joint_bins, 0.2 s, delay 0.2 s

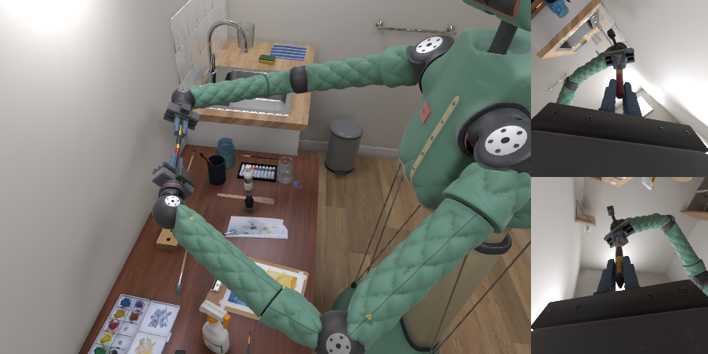R joints 57 39 -56 77 -30 67 67, 891 -138 451, -11 99 -1, -88 -10 -47, 14. L joints 47 30 -45 88 -51 48 58, 878 2 449, 10 -100 2, 64 7 76, 13. Torso joints 862. Base. Camera 635 842 1130, -2 -75 -66, -100 1 2

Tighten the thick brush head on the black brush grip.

138 132 110 128 143 124 202 0 125 125 134 128 121 132 91 0 128 128 128 128
